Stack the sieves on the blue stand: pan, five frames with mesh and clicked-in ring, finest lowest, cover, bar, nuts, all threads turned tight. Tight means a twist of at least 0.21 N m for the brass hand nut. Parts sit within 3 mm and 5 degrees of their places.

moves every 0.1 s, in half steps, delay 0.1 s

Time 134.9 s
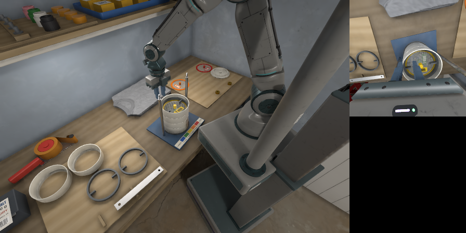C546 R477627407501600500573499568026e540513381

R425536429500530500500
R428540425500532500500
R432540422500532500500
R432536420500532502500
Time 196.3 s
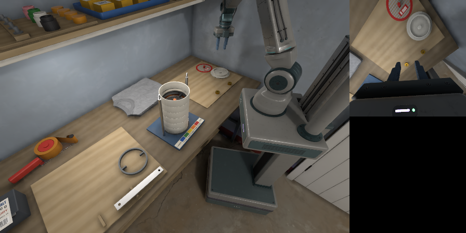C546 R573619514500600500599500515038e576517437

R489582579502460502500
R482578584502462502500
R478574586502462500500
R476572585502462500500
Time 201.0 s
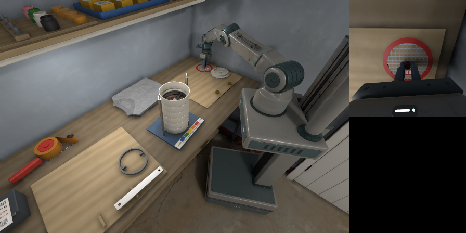C546 R560679565501600501562499579015e576586485

R499460492
R495434477
R492424456
R487424434
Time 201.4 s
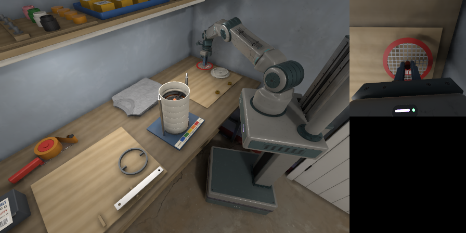C546 R560670562500600501562500579015e575578484

R484432415e470384439
R481440402e469390431
R480446396e476398428
R480450394e482408427
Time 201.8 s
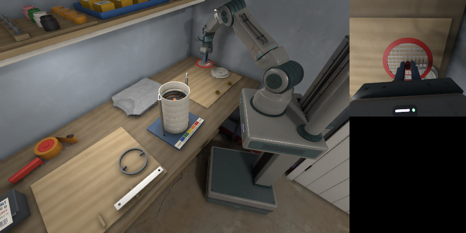C546 R557657545500600501562499579015e570555472

R480454394e486416425
R476456394
R476456396
R474454397
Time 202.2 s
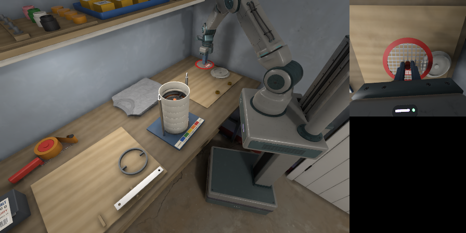C546 R552647524500600501562499579015e567537457

R474450397
R469446401
R467444403
R465442406
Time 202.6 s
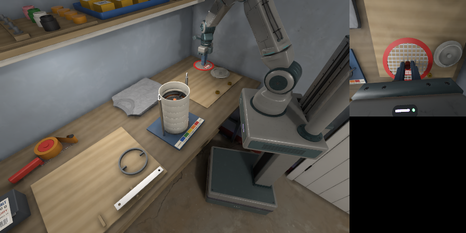C546 R546637503500600501562500579015e568524441

R464438408
R462436412
R460434414
R457434415
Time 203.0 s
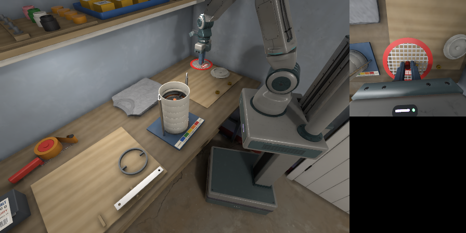C546 R539625485500600501562500579015e572514425

R453434417
R451436418498498500500
R449440418
R447442416
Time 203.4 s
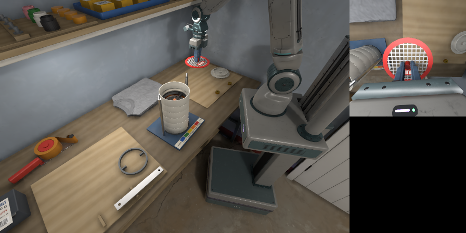C546 R529612468500600500561500579015e579508413

R445444414
R443450413
R442456411500500498500
R442460411
